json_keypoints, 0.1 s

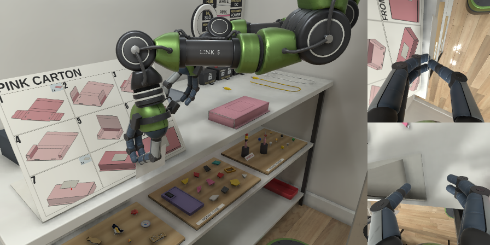R 470 190 124, 27 23 -93, -6 -96 -26, 72, tips 0 -45 146, 12 44 147, -12 44 147. L 331 463 90, 35 -2 -94, -93 6 -35, 0, tips 0 6 144, 12 -6 147, -12 -5 146. Base. Camera -123 840 429, 60 -69 -40, -76 -65 0
{"right": {"points": [436.8, 162.7, 235.6, 472.5, 234.7, 135.4, 466.6, 146.1, 111.7], "thumb": [0.0, -45.2, 145.7], "index": [11.5, 44.1, 146.7], "middle": [-11.5, 43.7, 146.8]}, "left": {"points": [289.1, 465.6, 202.1, 321.7, 463.4, 86.2, 340.4, 462.2, 93.3], "thumb": [0.0, 6.3, 144.2], "index": [11.5, -5.8, 146.5], "middle": [-11.5, -5.2, 146.4]}, "base": [0.0, 0.0, 0.000]}

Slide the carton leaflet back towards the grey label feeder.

{"right": {"points": [437.6, 172.7, 236.7, 473.5, 245.2, 136.7, 467.7, 156.1, 112.7], "thumb": [0.0, -45.7, 146.3], "index": [11.5, 44.0, 146.8], "middle": [-11.5, 43.6, 146.9]}, "left": {"points": [288.1, 460.6, 200.8, 319.7, 458.4, 84.6, 338.4, 457.2, 91.5], "thumb": [0.0, -4.3, 139.7], "index": [11.5, 8.7, 138.3], "middle": [-11.5, 8.0, 139.3]}}
